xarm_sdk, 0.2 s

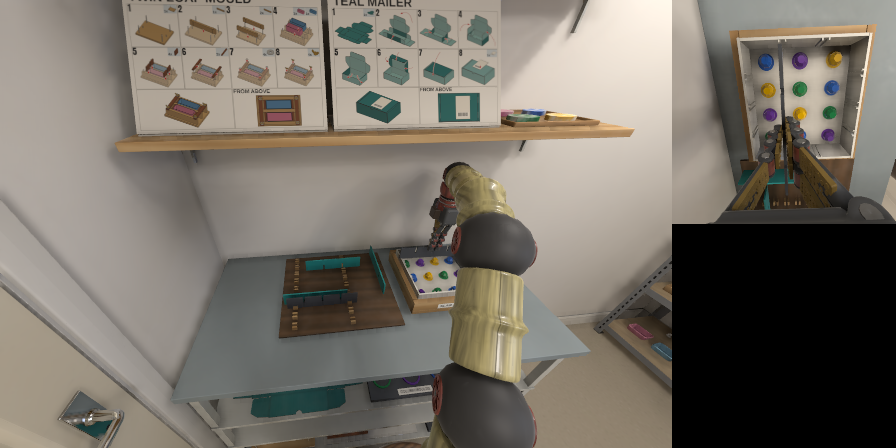R 592 -402 151, 1 4 -100, -98 20 0, 4. Base. Camera 61 158 707, 79 -26 -56, -31 -95 0
arm.set_servo_cartesian([592.4, -401.6, 151.3, 179.9, 2.5, -101.7])
arm.set_gripper_position(28)
base.move(0.0, 0.0, 0.0)

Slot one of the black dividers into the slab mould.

arm.set_servo_cartesian([585.7, -423.6, 151.2, 179.9, 3.1, -101.7])
arm.set_gripper_position(0)
base.move(0.2, 0.0, 0.0)
